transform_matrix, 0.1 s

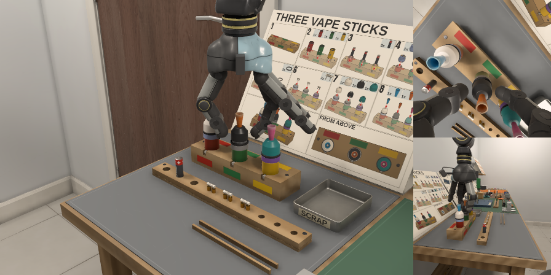R 670 206 105, 0 1 -100, 76 -64 0, 40, tips 0 -33 176, 30 122 159, 0 30 178, -30 124 158. Camera 145 -393 448, 54 73 -42, 79 -61 -3
matrix: 0.644 0.765 0.001 0.670 0.765 -0.644 0.008 0.206 0.007 -0.004 -1.000 0.105; gripper: 0.040; thumb: 0.000 -0.033 0.176; index: 0.030 0.122 0.159; middle: 0.000 0.030 0.178; ring: -0.030 0.124 0.158

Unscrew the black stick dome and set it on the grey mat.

matrix: 0.804 0.595 -0.001 0.670 0.595 -0.804 -0.001 0.207 -0.001 0.001 -1.000 0.104; gripper: 0.029; thumb: 0.000 -0.027 0.176; index: 0.030 0.124 0.158; middle: 0.000 0.026 0.178
